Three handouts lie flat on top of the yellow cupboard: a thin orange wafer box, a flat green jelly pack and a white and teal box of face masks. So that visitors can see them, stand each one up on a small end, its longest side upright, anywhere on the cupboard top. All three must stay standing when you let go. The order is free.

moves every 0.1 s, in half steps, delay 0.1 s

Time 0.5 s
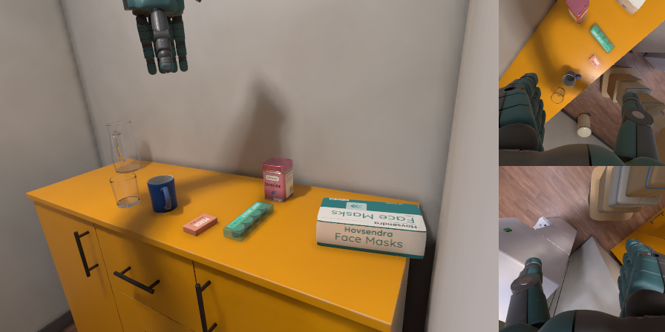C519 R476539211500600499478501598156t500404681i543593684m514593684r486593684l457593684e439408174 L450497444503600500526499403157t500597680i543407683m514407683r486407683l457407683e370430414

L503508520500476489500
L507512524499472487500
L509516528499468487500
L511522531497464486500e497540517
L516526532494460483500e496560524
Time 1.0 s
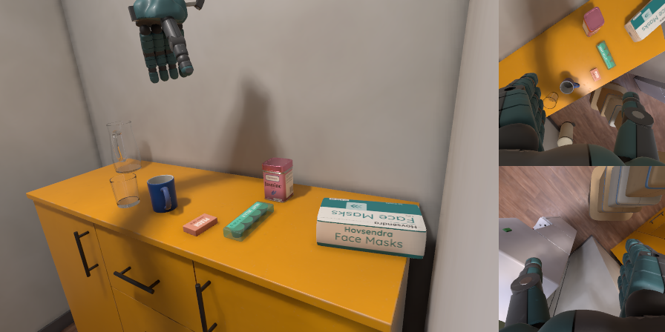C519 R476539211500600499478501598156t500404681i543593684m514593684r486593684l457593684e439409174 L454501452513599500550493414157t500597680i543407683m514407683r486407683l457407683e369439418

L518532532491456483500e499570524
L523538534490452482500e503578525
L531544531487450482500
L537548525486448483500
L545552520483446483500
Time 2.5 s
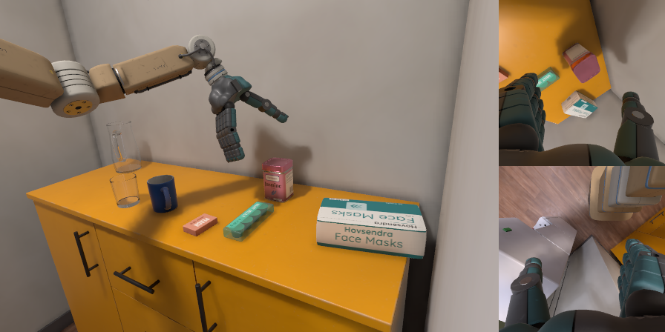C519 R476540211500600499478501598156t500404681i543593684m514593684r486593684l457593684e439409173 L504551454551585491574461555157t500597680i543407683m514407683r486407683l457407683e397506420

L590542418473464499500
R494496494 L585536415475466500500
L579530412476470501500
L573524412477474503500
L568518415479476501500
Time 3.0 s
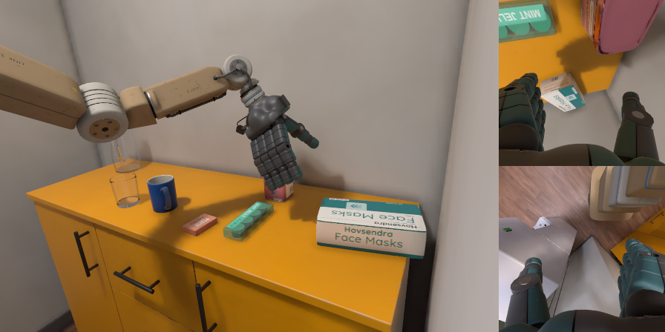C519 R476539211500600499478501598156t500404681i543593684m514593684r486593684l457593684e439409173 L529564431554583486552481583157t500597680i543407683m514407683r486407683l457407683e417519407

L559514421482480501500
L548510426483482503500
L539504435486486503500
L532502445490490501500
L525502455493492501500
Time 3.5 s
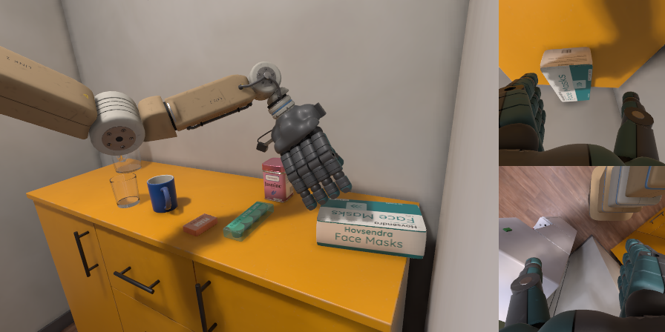C519 R476539211500600499478501598156t500404681i543593684m514593684r486593684l457593684e439409173 L544568411554582482537496593157t500597680i543407683m514407683r486407683l457407683e430523395

L515500470496494501500
L508496483497496500500
L500496494
hold
hold
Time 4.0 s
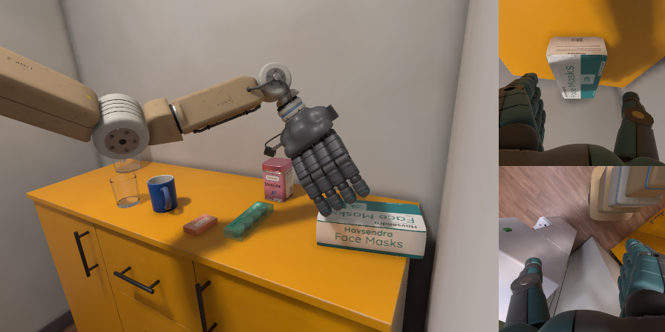C519 R476540211500600499478501598156t500404681i543593684m514593684r486593684l457593684e439409173 L548569405554582482532500595157t500597680i543407683m514407683r486407683l457407683e434524391

hold
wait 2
L497494497
L494492497
hold
hold
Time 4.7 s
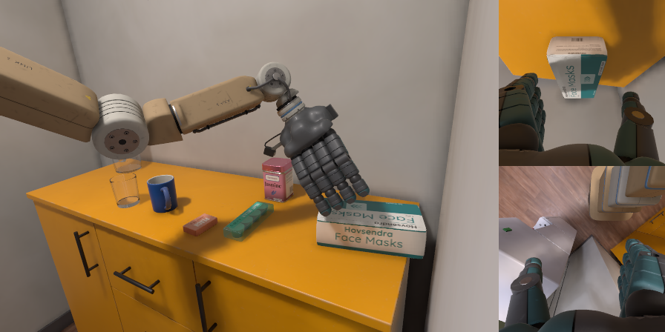C519 R476539211500600499478501598156t500404681i543593684m514593684r486593684l457593684e439409173 L547568405554582482533500595157t500597680i543407683m514407683r486407683l457407683e434525391

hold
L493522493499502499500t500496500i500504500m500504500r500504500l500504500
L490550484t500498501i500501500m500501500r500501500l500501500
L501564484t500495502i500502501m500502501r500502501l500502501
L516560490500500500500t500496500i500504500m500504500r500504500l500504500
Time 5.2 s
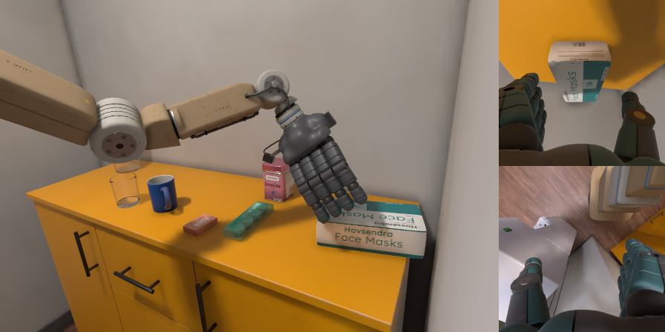C519 R476540211500600499478501598156t500404681i543593684m514593684r486593684l457593684e439409173 L546574404554582481533500594157t500594681i543409684m514409684r486409684l457409684e432527390

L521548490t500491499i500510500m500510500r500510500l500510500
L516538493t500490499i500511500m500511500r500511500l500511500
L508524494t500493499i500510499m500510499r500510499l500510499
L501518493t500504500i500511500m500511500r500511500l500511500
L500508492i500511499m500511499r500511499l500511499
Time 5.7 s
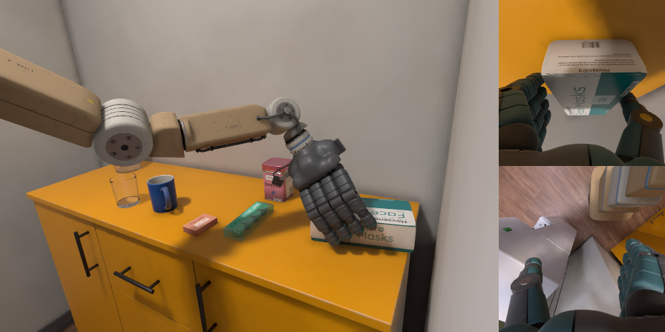C519 R476540211500600499478501598156t500404681i543593684m514593684r486593684l457593684e439409173 L551587402554582481533500594143t500588680i543420684m514420684r486420684l457420684e438526384

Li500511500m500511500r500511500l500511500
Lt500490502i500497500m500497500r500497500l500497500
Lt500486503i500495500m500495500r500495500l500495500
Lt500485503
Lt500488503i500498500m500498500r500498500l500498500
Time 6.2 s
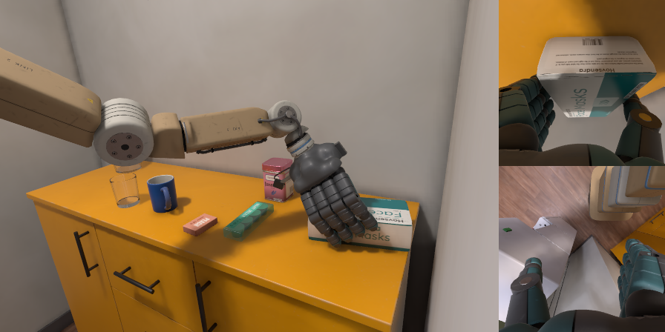C519 R476539211500600499478501598156t500404681i543593684m514593684r486593684l457593684e439409173 L551589403554582482533499594141t500593679i543427684m514427684r486427684l457427684e439526384

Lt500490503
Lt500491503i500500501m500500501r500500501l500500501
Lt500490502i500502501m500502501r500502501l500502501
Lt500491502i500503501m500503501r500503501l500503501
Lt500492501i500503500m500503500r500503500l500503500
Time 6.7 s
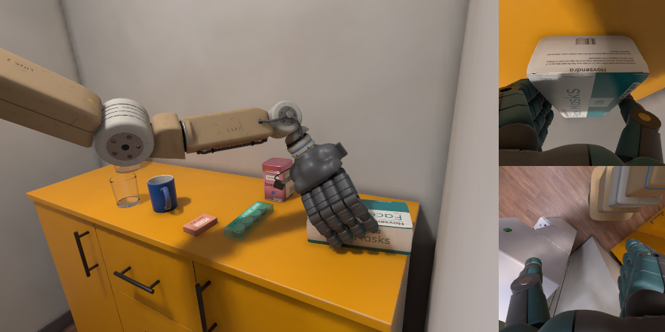C519 R476540211500600499478501598156t500404681i543593684m514593684r486593684l457593684e439409173 L552589402554582481533500594132t500583682i543425684m514425684r486425684l457425684e439526384

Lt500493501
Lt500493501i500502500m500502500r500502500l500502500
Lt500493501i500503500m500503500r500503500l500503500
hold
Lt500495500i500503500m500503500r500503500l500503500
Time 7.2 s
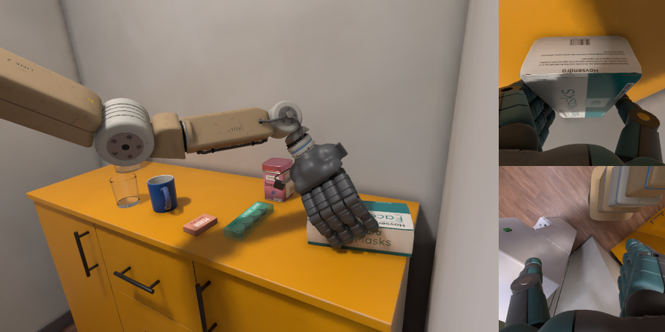C519 R476540211500600499478501598156t500404681i543593684m514593684r486593684l457593684e439409173 L551589401554582481533500594120t500575683i543429684m514429684r486429684l457429684e439526384

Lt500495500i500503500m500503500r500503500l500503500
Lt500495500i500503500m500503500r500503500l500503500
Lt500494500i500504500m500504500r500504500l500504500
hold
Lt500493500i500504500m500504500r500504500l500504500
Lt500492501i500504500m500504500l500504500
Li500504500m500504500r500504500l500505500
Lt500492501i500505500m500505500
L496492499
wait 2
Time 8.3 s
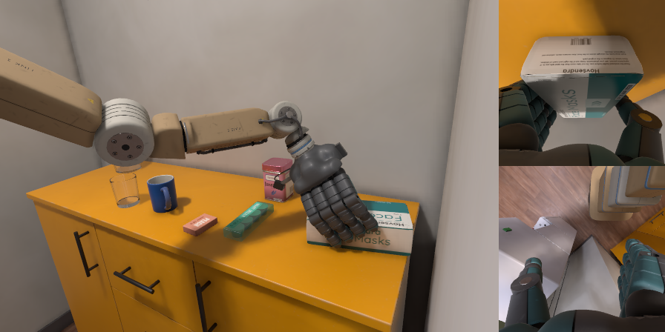C519 R476540211500600499478501598156t500404681i543593684m514593684r486593684l457593684e439409173 L551589401554582481533500594117t500574682i543431684m514431684r486431684l457431684e439526384

L497478500508508500500
L497462503516514499500
L499450507521520499500
L499450510524524499500
L501450513525524497500
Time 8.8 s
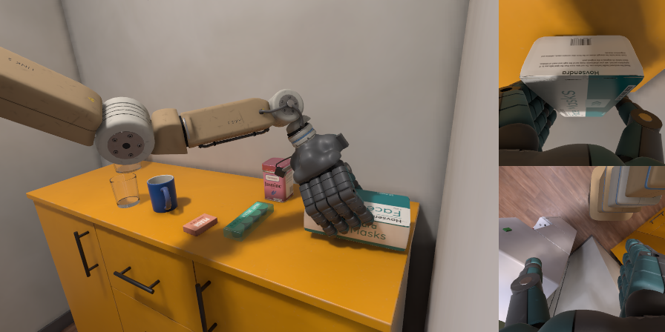C519 R476540211500600499478501598156t500404681i543593684m514593684r486593684l457593684e439409173 L552582403552584485545488589117t500574682i543431684m514431684r486431684l457431684e439525384

L500456517525524497500
L503458520525524497500
L504458521525524497500
L501460521525524497500
L500462520525524497500
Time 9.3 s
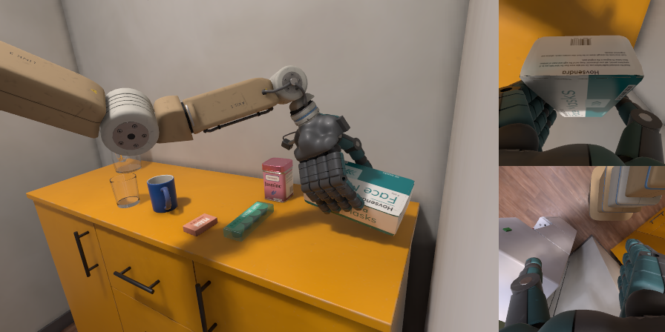C519 R476540211500600499478501598156t500404681i543593684m514593684r486593684l457593684e439409173 L553572408551585493564467570117t500574682i543431684m514431684r486431684l457431684e441522386

L501464521527524496500
L501464521527524496500
L500468520525524497500
L499470518525524497500
L497472517525524497500
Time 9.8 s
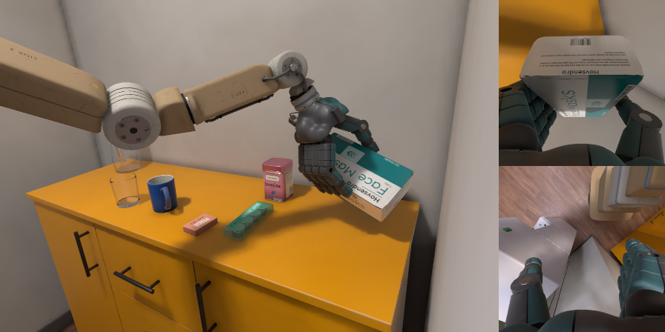C519 R476539211500600499478501598156t500404681i543593684m514593684r486593684l457593684e439409173 L555564415553585502577451542117t500574682i543431684m514431684r486431684l457431684e441519387

L496472516525524497500
L494474514525524497500
L496478513525524497500
L494480511525524497500
L493480510525524497500
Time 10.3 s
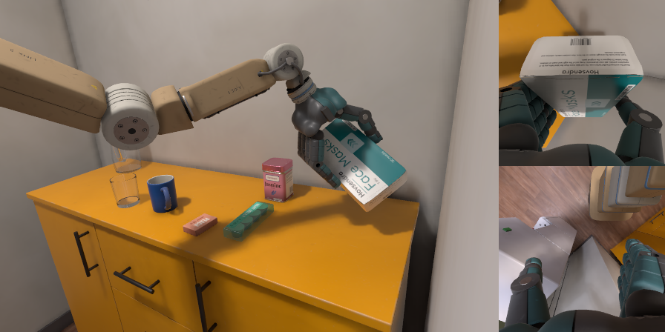C519 R476539211500600499478501598156t500404681i543593684m514593684r486593684l457593684e439409173 L554559419556582509582443509117t500573682i543431684m514431684r486431684l457431684e440520389

L490482507525524497500
L490484504525524497500
L489486503525524497500
L487488501525524497500
L487492499525524497500
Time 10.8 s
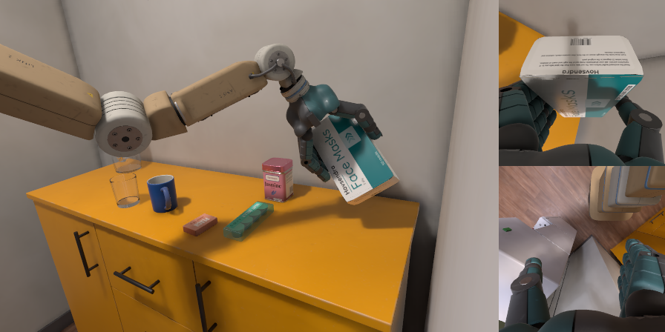C519 R476539211500600499478501598156t500404681i543593684m514593684r486593684l457593684e439409173 L553556421561578515579444475117t500573682i543431684m514431684r486431684l457431684e435523390

L486494497525524497500
L484496496525524497500
L483496494525524497500
L483498492525524497500
L483500489525526497500
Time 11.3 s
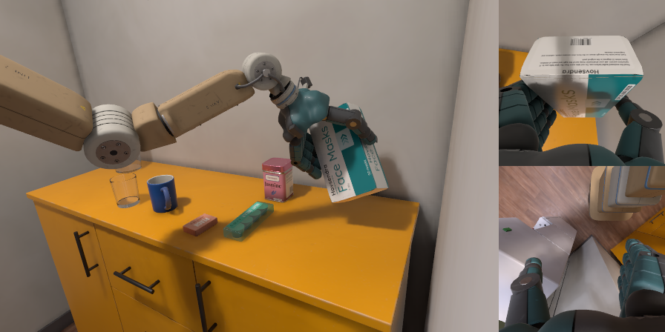C519 R476539211500600499478501598156t500404681i543593684m514593684r486593684l457593684e439409173 L549556421566573519568453444117t500573682i543431684m514431684r486431684l457431684e429529391

L482504487525526497500
L483504489524524496500
L482506487524524496500
L482508487525524497500
L482512487525524497500
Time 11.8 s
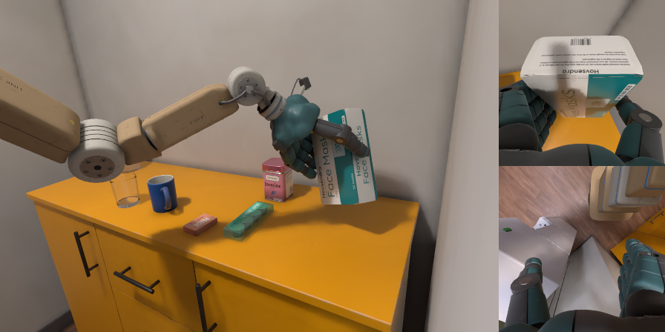C519 R476539211500600499478501598156t500404681i543593684m514593684r486593684l457593684e439409173 L545558418573566519550468419117t500573682i543431684m514431684r486431684l457431684e420536391

L483514489525526497500
L483518489525526497500
L484518490525524497500
L487520490523522497500
L490518493520520497500
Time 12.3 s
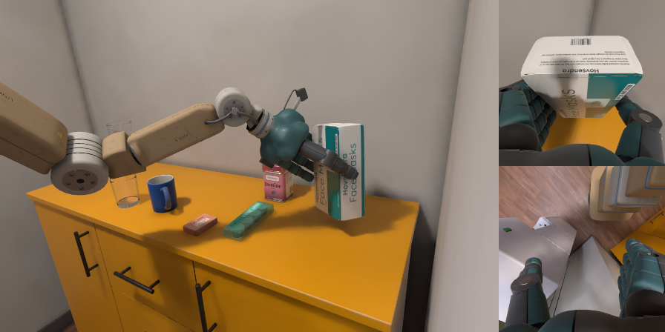C519 R476539211500600499478501598156t500404681i543593684m514593684r486593684l457593684e439409173 L541564415578560516528490404117t500573681i543431684m514431684r486431684l457431684e411541390

L493516496517516497500
L494514497513512499500
L497514497506508500500
L499514499
L499510499
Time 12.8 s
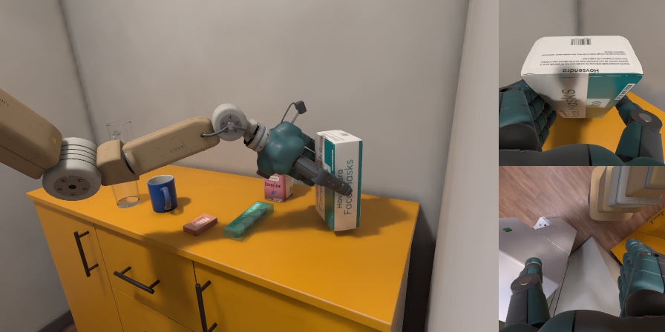C519 R476539211500600499478501598156t500404681i543593684m514593684r486593684l457593684e439409173 L541570415581558513515501401117t500573681i543431684m514431684r486431684l457431684e407544388

L497506497
L496502499
L496500499
L499496499501500499500
hold
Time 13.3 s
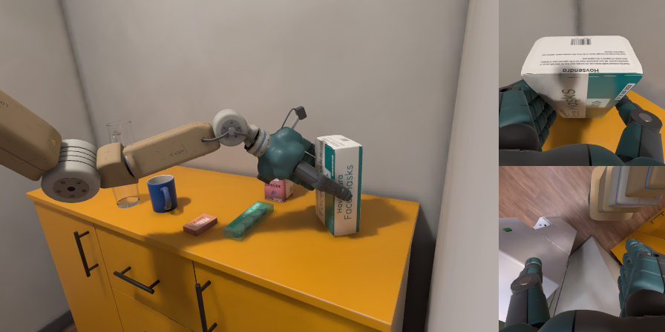C519 R476539211500600499478501598156t500404681i543593684m514593684r486593684l457593684e439409173 L541573415581558513516501401117t500573681i543431684m514431684r486431684l457431684e407545388

hold
L496494499
Lt500494501i500503500m500503500r500503500l500503500
Lt500498500i500501500m500501500r500501500l500501500
L499492499t500501500i500499500m500499500r500499500l500499500
Lt500501500i500499500m500499500r500499500l500499500
Lt500502500i500498500m500498500r500498500l500498500
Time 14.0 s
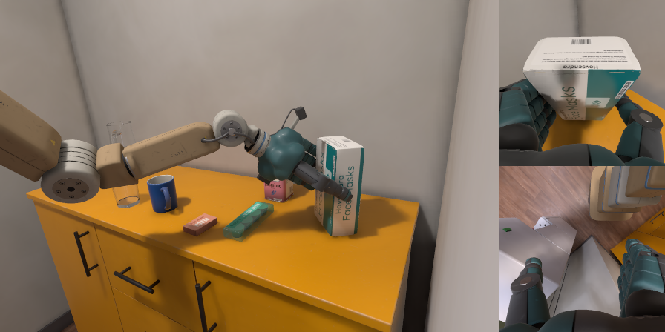C519 R476539211500600499478501598156t500404681i543593684m514593684r486593684l457593684e439409173 L541572415581557514516501401119t500575681i543430684m514430684r486430684l457430684e407545387

Lt500502500i500497500m500497500r500497500l500497500
Lt500507500i500492500m500492500r500492500l500493500
Lt500514499i500488500m500487500r500487500l500488500
L494498500t500512499m500489500r500489500
L480486497t500506499
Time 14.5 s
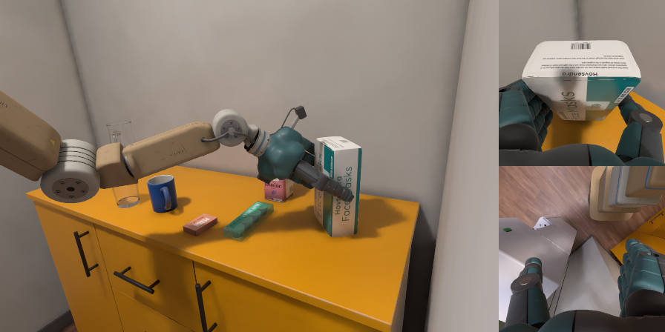C519 R476539211500600499478501598156t500404681i543593684m514593684r486593684l457593684e439409174 L541572414581557514516501401137t500583681i543421684m514421684r486421684l457421684e407545387

L463472494m500498500r500498500
L448458493
L438448492
L438448489
L448458490
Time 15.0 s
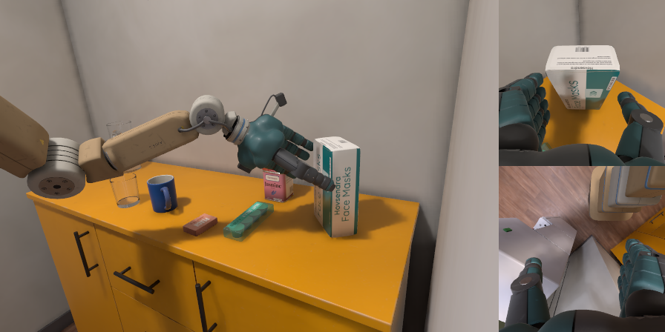C519 R476539211500600499478501598156t500404681i543593684m514593684r486593684l457593684e439409173 L528562413581557514516502401144t500586680i543417684m514417684r486417684l457417684e397544392

L470476493
L490490499
hold
hold
hold
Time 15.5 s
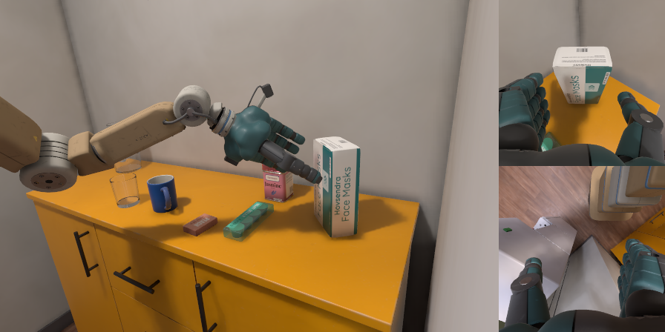C519 R476539211499600499478501598156t500404681i543593684m514593684r486593684l457593684e439409174 L523559412581557514516501401144t500586680i543417684m514417684r486417684l457417684e391542397

hold
R496492496e506492508 L497492497
R496482496e506480508 L499480499e510486496
R496468496e506466508 L499464499e510470496
R496454496e500458503 L497452500e510460499
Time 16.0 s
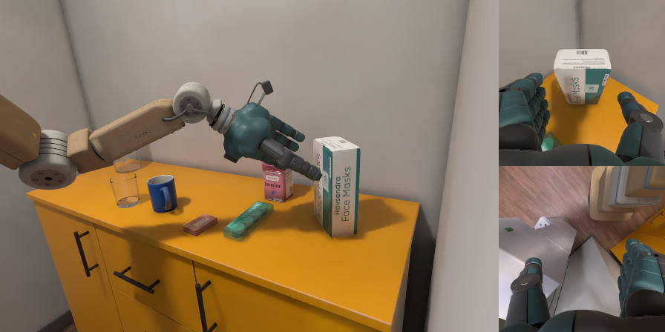C519 R476537211500600499478501598156t500404681i543593684m514593684r486593684l457593684e439407173 L523556412581557513516501401144t500586680i543417684m514417684r486417684l457417684e391540397

R494446494e494460497 L497446500e510458501
R494452494e500458503 L497452497e510460499
R496458496e506456511 L497456497e510462496
R496460496e507456513 L499460499e508464494
R496460496e506456511 L500460500e510464496
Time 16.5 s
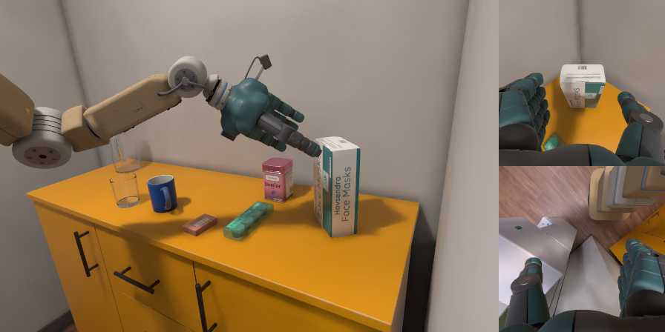C519 R476524211500600500478500598156t500404681i543593684m514593684r486593684l457593684e437397172 L523543412581557514515501401144t500586680i543417684m514417684r486417684l457417684e391529397

R496460496e507456513 L499460499e508464494
R496458496e506456511 L496458499e507462496
R496464496e510454518 L496462499e507464493
R494478494e520456528 L499476499e507474490
R496490496
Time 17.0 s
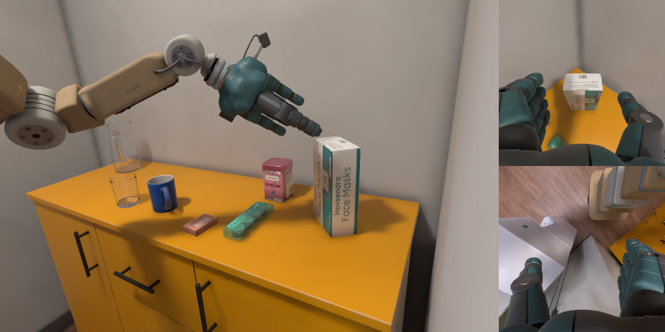C519 R476515211500600499478500598156t500404681i543593684m514593684r486593684l457593684e438386173 L523533412581557513515501401144t500586680i543417684m514417684r486417684l457417684e391518397

L497498500
hold
hold
hold
L489508500494492508500t500495500i500505500m500505500r500505500l500505500
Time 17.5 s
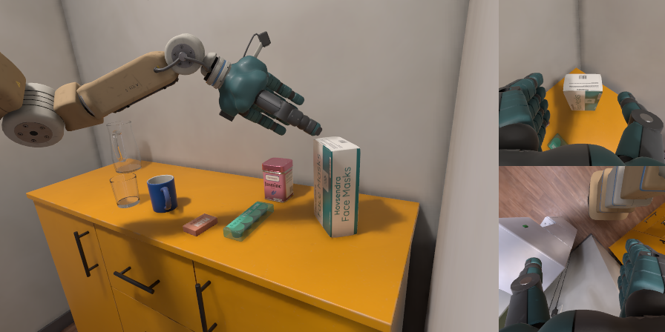C519 R476514211500600499478501598156t500404681i543593684m514593684r486593684l457593684e439383175 L523534412581557513515501401144t500586680i543417684m514417684r486417684l457417684e391517397

L482522504489486517500t500489500i500511500m500511500r500511500l500511500
L476528507486482520500t500488500i500512500m500512500r500512500l500512500
L475532509483480523500t500489500i500511500m500511500r500511500l500511500
L472536509483478525500t500489500i500511500m500511500r500511500l500511500
L472536509483478525500t500489500i500512500m500512500r500512500l500512500
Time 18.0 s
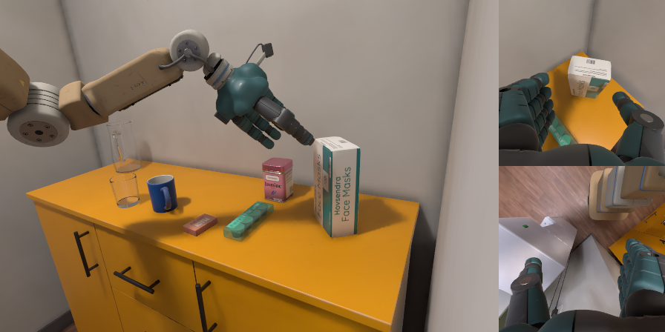C519 R476514211500600499478501598156t500404681i543593684m514593684r486593684l457593684e439383175 L518542414567572517531493405120t500575681i543429684m514429684r486429684l457429684e394517396

L473534507484478524500t500489500i500512500m500512500r500512500l500512500
L472534509484480524500t500489500i500512500m500512500r500512500l500512500
L472534509483480525500t500489500i500505500m500505500r500505500l500505500
L473536510483478525500t500491500i500505500m500505500r500505500l500505500
L475536509483478525500t500496500i500503500m500503500r500503500l500503500
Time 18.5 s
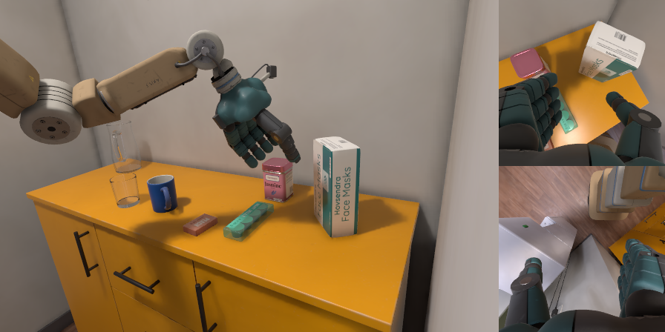C519 R476514211500600499478501598156t500404681i543593684m514593684r486593684l457593684e439383175 L510553417545588515552488415092t500561681i543444684m514444684r486444684l457444684e401516395

L473536510482480524500t500501500i500500499m500500499r500500499l500500499
L473536510483480523500t500497500i500502500m500502500r500502500l500502500
L472536509484480524500t500498500
L472536509484478524500
L473536510484478524500t500493500i500503500m500503500r500503500l500503500
